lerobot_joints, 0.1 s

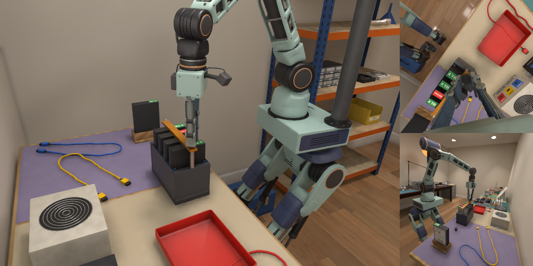R joints 2 24 34 96 -15 65 66, 474 203 209, 1 0 -100, 49 87 0, 23. Torso joints 311. Base. Camera 695 875 569, -30 -84 -44, -94 33 1
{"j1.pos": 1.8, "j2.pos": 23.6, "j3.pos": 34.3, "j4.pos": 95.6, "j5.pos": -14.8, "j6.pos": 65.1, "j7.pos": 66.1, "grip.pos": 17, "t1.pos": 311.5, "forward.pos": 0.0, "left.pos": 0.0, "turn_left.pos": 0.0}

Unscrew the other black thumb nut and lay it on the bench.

{"j1.pos": 6.5, "j2.pos": 25.9, "j3.pos": 41.7, "j4.pos": 94.6, "j5.pos": -19.0, "j6.pos": 67.4, "j7.pos": 40.5, "grip.pos": 0, "t1.pos": 311.1, "forward.pos": -0.2, "left.pos": -0.2, "turn_left.pos": 0.0}
